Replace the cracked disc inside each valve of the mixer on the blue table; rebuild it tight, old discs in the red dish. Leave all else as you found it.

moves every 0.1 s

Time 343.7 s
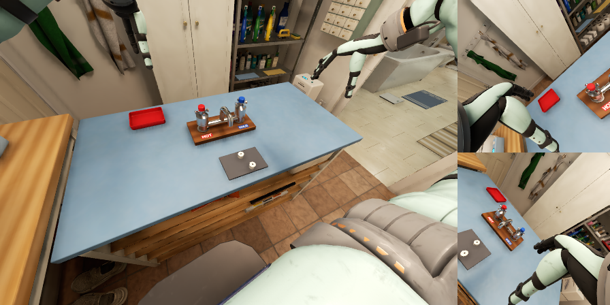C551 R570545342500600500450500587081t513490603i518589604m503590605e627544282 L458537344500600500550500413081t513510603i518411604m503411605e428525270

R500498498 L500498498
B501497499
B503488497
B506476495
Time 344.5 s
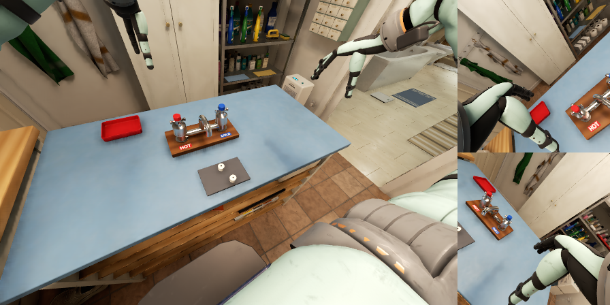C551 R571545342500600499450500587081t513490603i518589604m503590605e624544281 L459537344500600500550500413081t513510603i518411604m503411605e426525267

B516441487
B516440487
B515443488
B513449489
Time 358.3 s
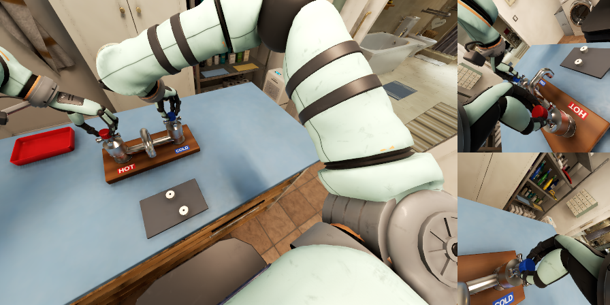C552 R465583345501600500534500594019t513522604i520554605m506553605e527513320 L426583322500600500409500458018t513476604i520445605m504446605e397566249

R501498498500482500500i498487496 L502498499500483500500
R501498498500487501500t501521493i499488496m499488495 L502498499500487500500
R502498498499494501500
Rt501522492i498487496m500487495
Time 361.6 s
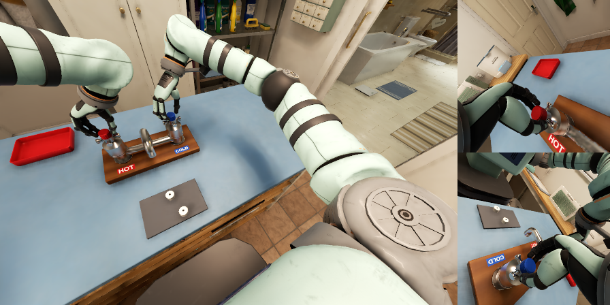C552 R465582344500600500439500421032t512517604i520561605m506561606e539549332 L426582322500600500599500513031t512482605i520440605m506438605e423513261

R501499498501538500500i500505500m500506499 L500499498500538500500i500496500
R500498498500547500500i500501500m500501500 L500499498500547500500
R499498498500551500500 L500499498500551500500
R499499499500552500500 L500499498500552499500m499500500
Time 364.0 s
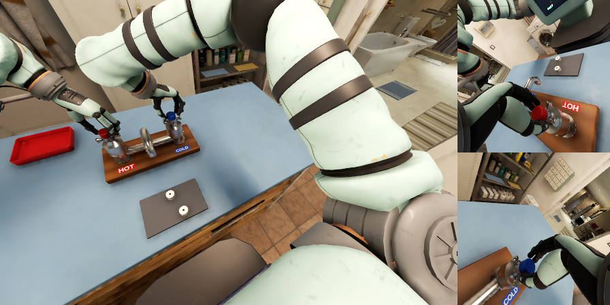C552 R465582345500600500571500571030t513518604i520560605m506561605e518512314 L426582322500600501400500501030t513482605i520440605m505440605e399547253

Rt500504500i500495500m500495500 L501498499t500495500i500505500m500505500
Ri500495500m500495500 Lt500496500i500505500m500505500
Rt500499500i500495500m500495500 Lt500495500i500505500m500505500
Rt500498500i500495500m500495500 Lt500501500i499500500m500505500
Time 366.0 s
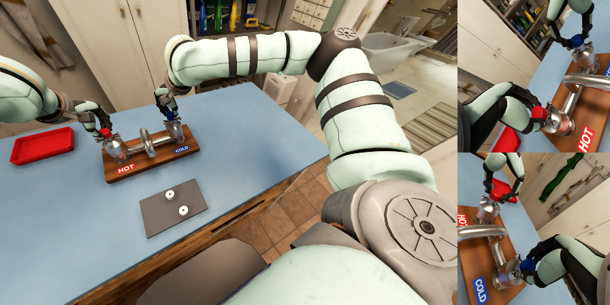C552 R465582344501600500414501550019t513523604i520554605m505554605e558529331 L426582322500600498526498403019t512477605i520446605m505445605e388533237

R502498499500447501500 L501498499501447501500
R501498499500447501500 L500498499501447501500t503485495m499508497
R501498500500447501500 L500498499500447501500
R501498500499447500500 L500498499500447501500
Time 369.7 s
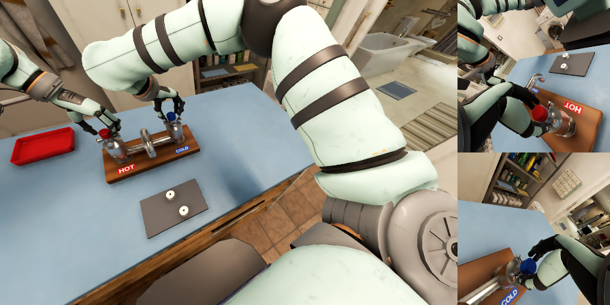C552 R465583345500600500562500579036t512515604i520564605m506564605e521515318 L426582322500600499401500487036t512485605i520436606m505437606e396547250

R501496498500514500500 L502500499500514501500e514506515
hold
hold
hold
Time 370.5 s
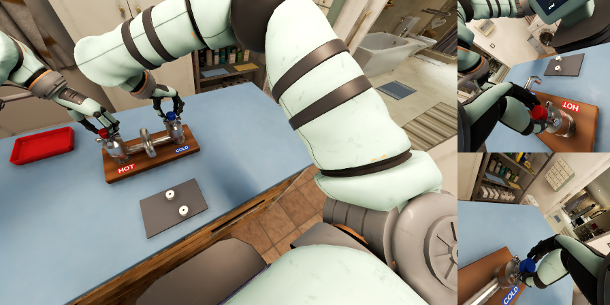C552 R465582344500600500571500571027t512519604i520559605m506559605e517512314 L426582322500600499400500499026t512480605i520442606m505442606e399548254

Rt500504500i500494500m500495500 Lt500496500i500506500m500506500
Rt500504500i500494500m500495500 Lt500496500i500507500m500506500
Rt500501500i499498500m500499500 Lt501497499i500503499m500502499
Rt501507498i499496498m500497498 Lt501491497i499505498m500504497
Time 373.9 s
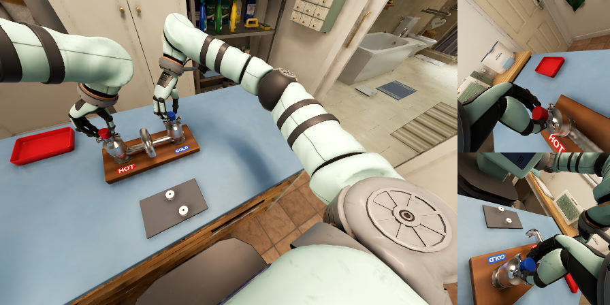C552 R465582345499600500449500414023t513522604i520558606m506558606e537549331 L425582322500600500597500525022t511480605i520445606m505445606e425512261

R501498498500501499500t500497500i499502500m500502500 L501498499499501500500t501502500i500497500m500497500
R500498498500509499500t500493500i499508499m500507499 L501498499499509500500t501507500i500492500m500491499
R500498498500524500500t500495500 L501499499500524500500t501506500m500491499
R500499498500538500500t500496500i500504499m500504499 L500499498500538500500t501503500i500495500m500494500
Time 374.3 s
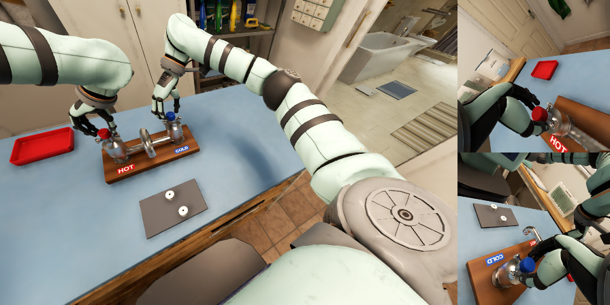C552 R465582345500600500434501424034t513517604i520564606m506564605e542550332 L426582322499600500600501507034t512485605i520438606m505437605e421512259

R501498498500547500500 L500498498500547499500m500499500
R500498498500551501500i500499500m500499500 L500498498500551499500
R499498498500552501500e528491500 L500499498500552500500
R499498498500552501500i500499500 L499499498500552499500
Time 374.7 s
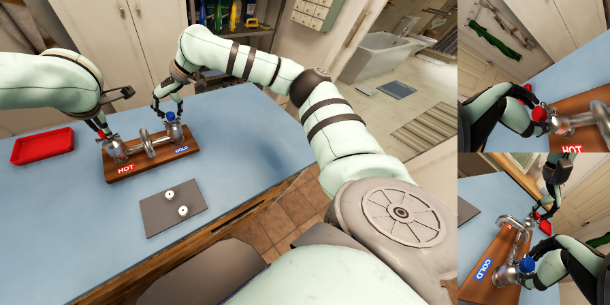C552 R465582345501600501400501490036t513515604i520564605m506564605e558547333 L426582322499600499577500436036t513485605i520436606m505436605e402517248

R500499498500552501500 L498499499500552499500
R500498498500552501500 L499499499500552499500
R500498498500552501500 L500499498500552499500
R500498499500553500500 L499499499500552499500
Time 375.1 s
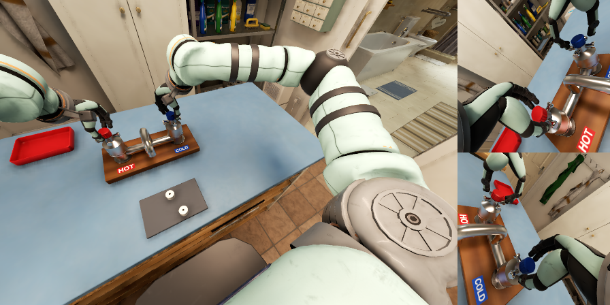C552 R465582344500600500423500564036t513515604i520564605m506564605e558537333 L426582322499600499508499400036t513485605i520436606m505436605e389528236

R500498500500553500500 L499499499500552499500
R499499500500552500500 L500499500500552499500
R500499499500553500500e451470486 L500499500500552499500
R501498499500553499500 L501500500499553499500
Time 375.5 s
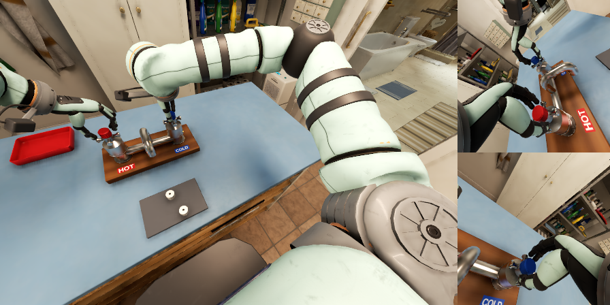C552 R465582345499600499493500600036t513515604i520564605m506564605e541525329 L425581322499600499434499424036t513485605i520436606m505436605e387540237

R501497499500553499500 L502499499500553499500
R501498499501549499500e451480474 L502498499500549499500
R501498498500541499500e457481472 L502498499500541500500e528510534
R501497498500529500500e468483474 L502498499500529501500
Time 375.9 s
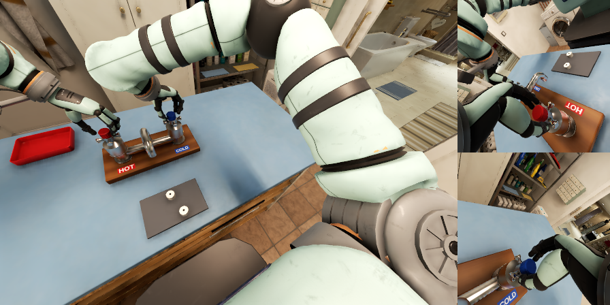C552 R465582345500600500561500579036t513515604i520564605m506564605e522515318 L426582322500600500401500488036t513485605i520436606m505436605e396547250

R501497499501514500500 L502500499500513501500e514506515
L502499499500503501500
R501498499
hold
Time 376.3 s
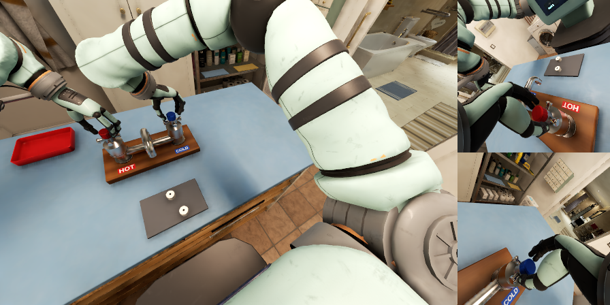C552 R465582345500600501571499571036t513515604i520564605m506564605e517512314 L426582322500600500400500500036t513485605i520436606m505436605e399548253

Rt500504500i500495500m500495500 Lt500495500i500506500m500505500
hold
Rt500504500i500495500m500495500 Lt500495500i500507500m500505500
Rt500504500i500495500m500495500 Lt500495500i500507500m500505500
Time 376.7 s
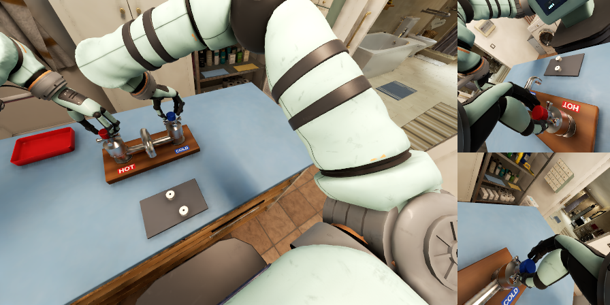C552 R465582345500600501570499571029t513518604i520560605m506560605e517512314 L426582322500600500400500500028t513481605i520441606m505440605e399548253

Ri500495500m500495500 Lt500496500i500507500m500505500
Rt500503500i500495500m500495500 Lt500496500i500502499m500505500
Rt500498500i500495500 Lt500498500i499504499m500501500
Rt500502500i500499500m499499500 Lt500492498i499507498m500503498
Rt501509498i500497499m499497498 Lt501488497i499509498m500504498
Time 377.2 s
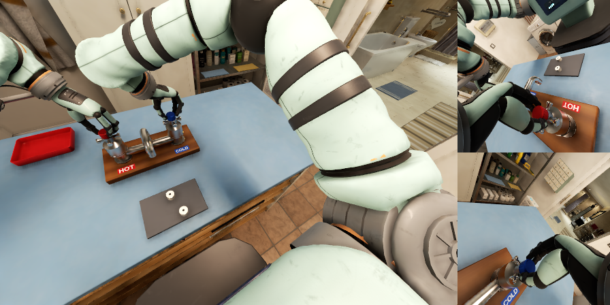C552 R465582345500600501570499571023t513519604i520554606m506555606e517512314 L426582322500600500400500499022t513479605i520444606m505444606e399548253

Rt501515496i499495498m499494497
R501499499499492500500t501516496i499494498 L501498498500492500500i498509498m500505499
R501498499499476501500i499493498m500493498 L501498499500476500500
R501498499499462501500 L501498499500462501500t501488497m500506498
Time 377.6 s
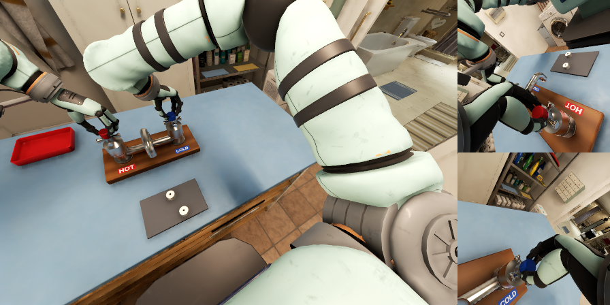C552 R465582345500600500551500586019t513522604i520554605m505554605e522512317 L426582322499600499403499475020t512478605i521445606m505445605e396549250

R502498499500453500500i499492498 L500498499500453501500t502486496i498510497
R501498499500449501500 L500498499501448500500t502485496m500507498
R501498499500448501500 L500498499501447500500m500507497
R502498499500448501500 L500498498501447500500i498511497
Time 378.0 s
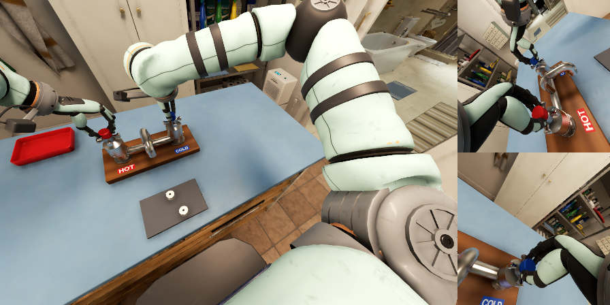C552 R465582345500600500475500597019t514522604i520554605m505554605e541518326 L425582322499600499449498414019t512477605i520446606m506446605e386545237

R502498499499448500500 L501498498501448500500
R502498499499447500500 L501498498501448500500
R502498498500447501500 L501498498500447500500
R502498499500447501500 L501498498500447501500t503485496
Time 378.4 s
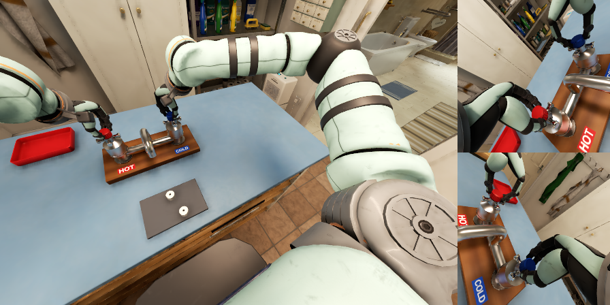C552 R465582344501600500413501549019t514523604i520555606m505554605e558530331 L426582322500600499526499403019t512477605i520446606m506445605e388533237

R502498499499448501500 L501498498500447501500
R501498499499448501500t499513496 L501498499501447501500e534472533
R501498499499448500500 L501498499500447501500
R501497499499447500500 L501498499500447501500
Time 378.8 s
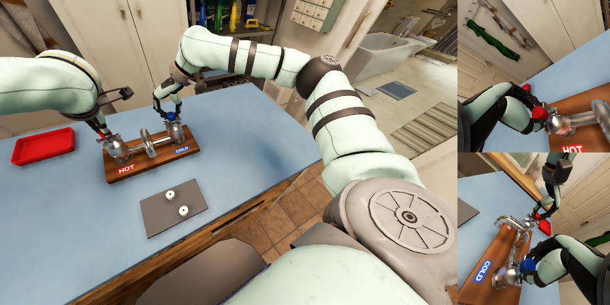C552 R465582345501600500404501472019t513523604i520555606m505555606e558541333 L425582322501600500588499452019t512477605i520446606m506446605e401521249

R501497499499447500500 L501498499500447501500
R501497499499451501500 L501498499499450501500t504484495m499506498
R500497499499458500500e455510494 L502498498499458501500e544489523
R500497499500470500500 L502497499500471501500e538490515
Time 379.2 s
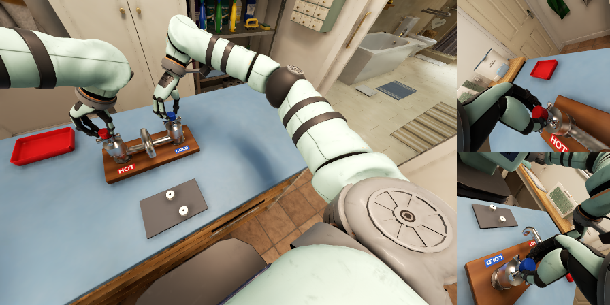C552 R465582344499600499443499418019t513523604i520556606m505555606e541547332 L426582322500600499598500518019t512477604i520446606m505446605e421514260

R501497498500486500500 L501497499500486501500
R501497499
Lt503487496i499510497m500505498
Rt500512497i498489497m500491496 Lt503489497i499508497m500504499
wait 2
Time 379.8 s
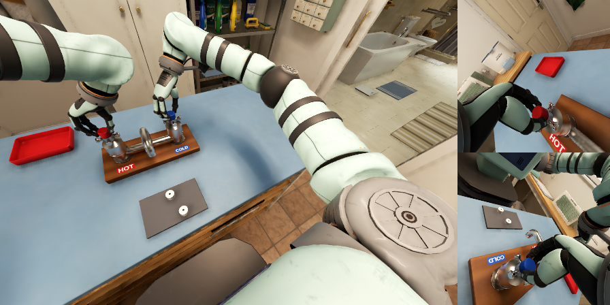C552 R465581344499600500449499414019t513523604i520555606m505555606e538547331 L426581322499600499597501525019t513478604i521446606m505446605e426512261

L501497499
hold
L501497500
hold
Lt503488497i498509498
Rt500510497i498492497m500493497 Lt503490497i498507498
Rt500504499i499497499m500497499e494505498 Lt501496499i499503499m500502499
Rt500499500i500501500m500501500 Lt500501500i500499500m500499500
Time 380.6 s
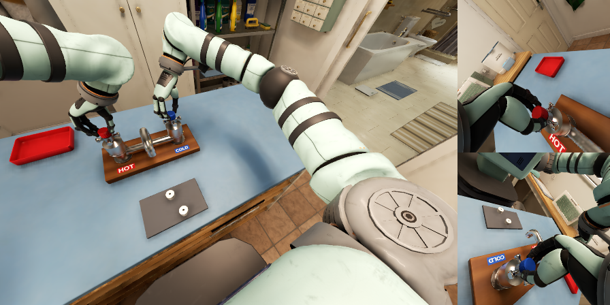C552 R465582345499600500449499414020t513523604i520556606m506556606e538548332 L426582322500600499597501525020t513478604i521445606m505445605e426512262

R501498499500501499500t500499500m500501500 Lt500501500
R501498498t500498500i500501500m500501500e495505499 L501497499501501500500t500502500i500498500m500498500
R501498498500501500500t500497500i500501500m500501500 Lt500502500i500498500m500498500
R500498498500503500500t500495500i500505499m500505499 L500499499500502500500t500505500i500494499m500495499
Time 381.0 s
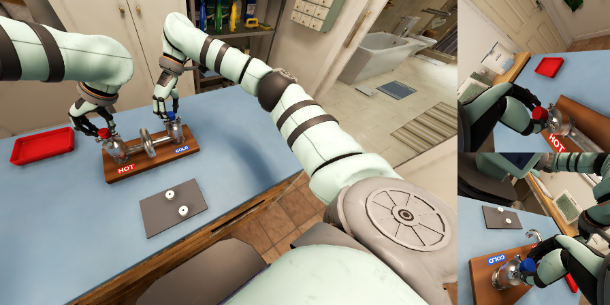C552 R465582345500600500448500414025t513521604i520558606m506558606e537550331 L426581322500600500597500524025t512480604i521443606m505442606e426512261

R500498498500516500500t500494500i500507499m500507499 L500499498500516500500t500506500i500493499m500492499
R501498498499532500500i500505499 L500499498500532500500t500504500
R501498498499543500500i500502500m500502500 L501498498500543500500i499497500m500497500
R500499498500549500500 L500498498500549500500i499500500
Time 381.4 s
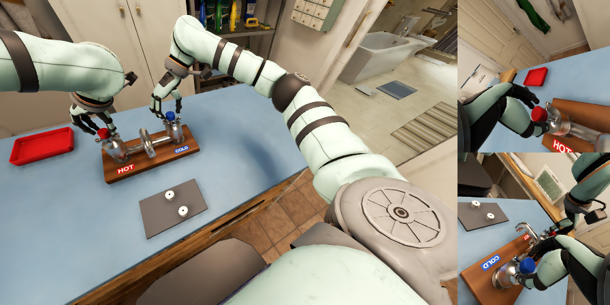C552 R465581344500600500417500444036t513515604i520564605m506564605e549551333 L426581322499600500598501481037t512485604i521436605m505435605e415512255

R500499498500551500500 L499499498500551499500m500501500
R499498498500552500500 L499499498499552499500
R499498498500552500500 L499499499500552499500
R500499498500552501500 L499499499500552499500
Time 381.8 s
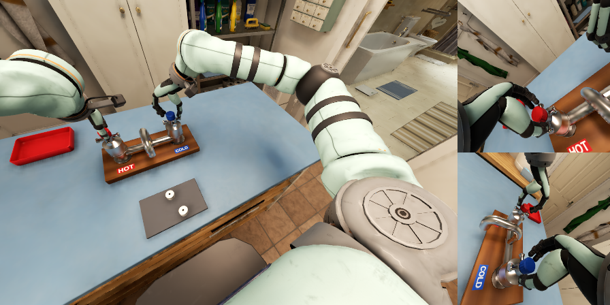C552 R465582344501600500402501520036t513515604i520564605m506564605e560544333 L426581322499600499555500417036t512485604i520436605m505436605e396521243

R500499499500552501500 L499499498500553499500
R500498499500553500500 L500499498500553499500
R500498499500553500500 L499499499500552499500
R500498500500553500500 L499499500500552499500
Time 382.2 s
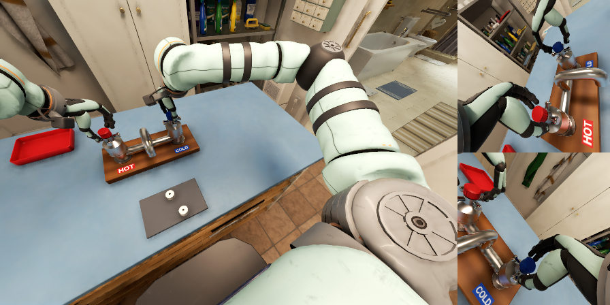C552 R465582344500600499446501584036t513515604i520564605m506564605e553534332 L426581322498600499478499402036t512485604i520436605m505436605e387532234

R500498500500553500500 L500499500500552498500
R500498500500553499500e451469484 L500499500499552499500
R501498499500553499500 L501499500500553499500
R501498499500552499500 L502499499500552499500
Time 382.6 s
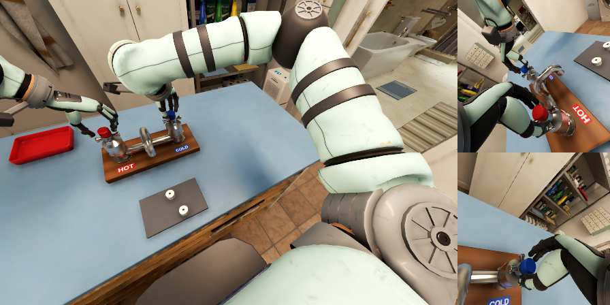C552 R465581344499600499523501597036t513515604i520564605m506564605e534520325 L426581322499600499415499448036t512485604i520437605m505436605e390543242

R501497499500545499500e455479473 L502498499500545500500
R501497498500536499500e460479471 L502498499500536500500e528510531
R501497498500521499500 L503498498500521501500
R501498498500507500500e490497492 L502500498500507501500
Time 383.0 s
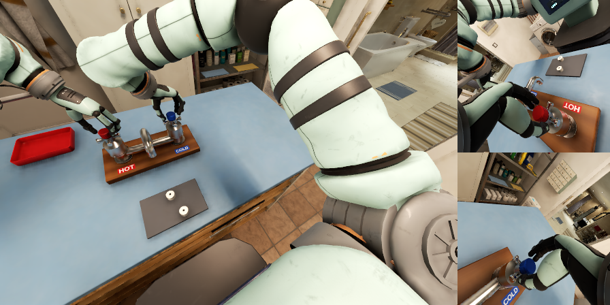C552 R465582344500600500568501573036t513515604i520564605m506564605e518513315 L426582322501600500400501497036t512485604i520437605m505436605e399548253

R501498499500501500500
hold
hold
hold
hold
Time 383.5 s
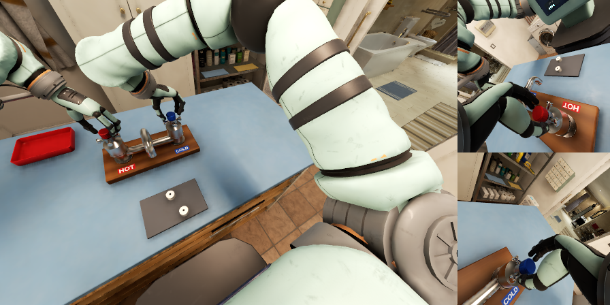C552 R465582345500600500570500571036t513515604i520564605m506564605e517512314 L426582322500600500400500499036t512485604i520437605m505436605e399548253

L501499499
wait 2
Rt500502500i500498500m500497500 Lt500498500i500502500m500502500
Rt500505500i500495500m500495500 Lt500495500i500505500m500504500
Rm500495500 Lm500504500
Rt500504500i500495500m500495500 Lt500495500i500505500m500504500
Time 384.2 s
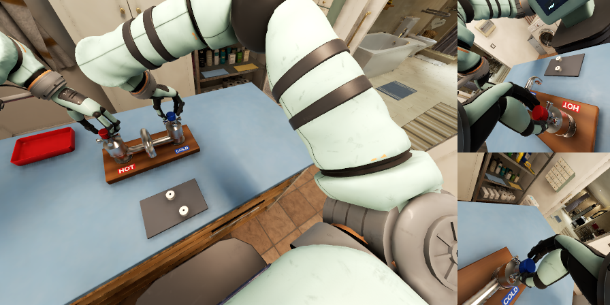C552 R465582345500600500570500571027t513519604i520559605m506559605e518512314 L426582322500600500400500499028t512481604i520441605m505440605e399548253

Rt500504500i500495500m500495500 Lt500496500i500505500m500504500
Ri500495500m500495500 Lt500496500i500505500m500504500
Rt500499500i500495500m500495500 Lt500496500i500501500m500504500
Rm500499500 Lt500501500i500499500m500504500
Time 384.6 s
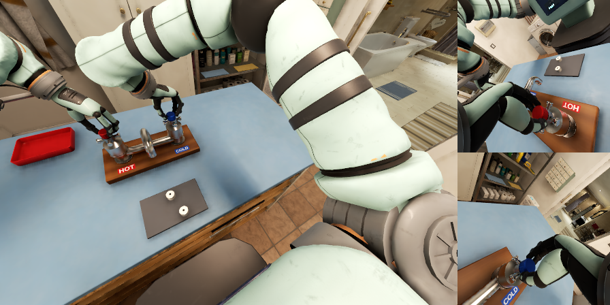C552 R465582345500600500570500571023t513520605i521555606m506555606e517512314 L426582322500600500400500499022t512478605i520443606m505444605e399548253

Rt500506499i499498499m500497499 Lt500498500i500502500m501500500
Rt501513497i499496498m500495497 Lt501492498i499506499m500502499
R501499499500498500500t501517496i499494498m499493497 L501499498500498500500t501490498
R501498499500485500500 L501499498500485500500t501489497m500504498
R501498499501468500500i499493498 L501499499500468500500i499506498
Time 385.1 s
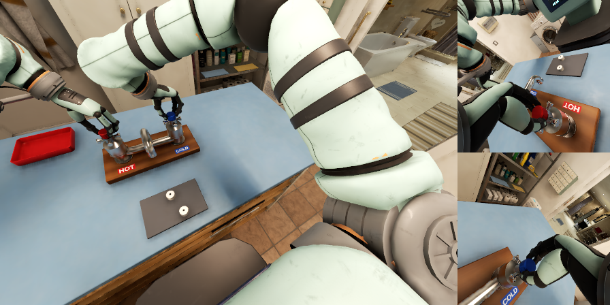C552 R465582345500600499563500578020t513522604i520554605m505554605e520512315 L426582322500600500401500490020t512477604i520445606m505444605e397548251

R502498499501457500500 L501499499500456501500t502488497m500505498
R502498499500451500500m500493497 L501498499500450501500t502487496i499507498m500506498
R501498499499448501500 L501498499501448500500t502486496i499508498
R501498499500447501500 L501499499501448500500
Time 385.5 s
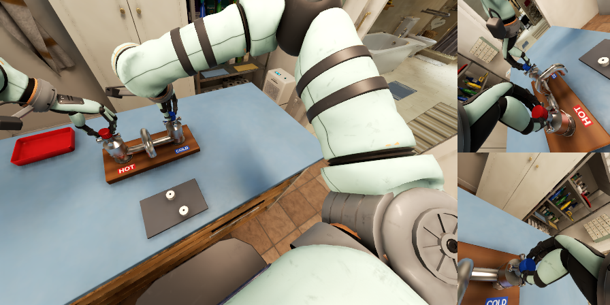C552 R465582345500600500495500600019t513523604i520555605m505554605e538517325 L425582322499600499433499426020t513477604i520445605m506444604e387545238

R501498499500448501500 L502499498501448500500m499506498
R501498499500448500500 L501498498501448500500i499507498
R501498499500447500500 L501498499500447499500
R501497499500448500500 L501499499500447500500
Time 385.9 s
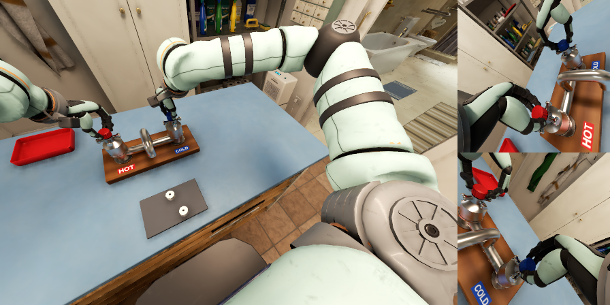C552 R465582344501600500425500566019t513523604i520555605m505554605e557528331 L426582322500600499506499400019t512477604i520445605m505444604e387534236

R501497499499448501500 L501498499500447501500
R501498499499448501500 L501498499500447501500
R501497499499448500500 L501499499500447501500
R500497499499447500500 L501499498500447501500
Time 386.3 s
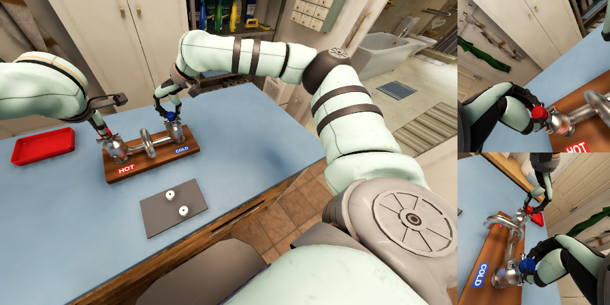C552 R465582345501600501400501492019t513524604i521555605m505555605e559539333 L426582322501600500576499435019t512477604i520445605m505445604e399523248

R500497499499447501500 L501498498499447501500
R501497498499448500500 L501498499499448501500
R500497498500455500500 L501498499499455501500
R500497498500464500500t500511497i498490498m500491497e459510494 L501499498499464501500e541490518
